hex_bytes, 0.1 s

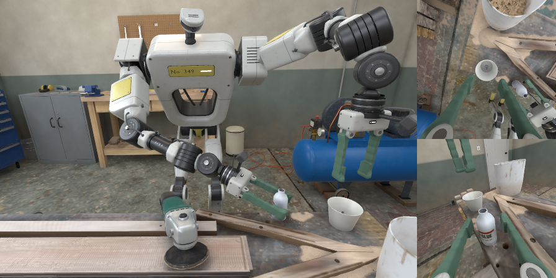R 206 384 518, 84 29 -46, -48 0 -88, 68. L 362 269 489, 0 100 0, -99 0 -17, 60. Camera 431, -1 33 94, 100 2 0

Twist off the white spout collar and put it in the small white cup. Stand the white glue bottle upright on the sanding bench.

8038027C9800800800741800800800800800800845
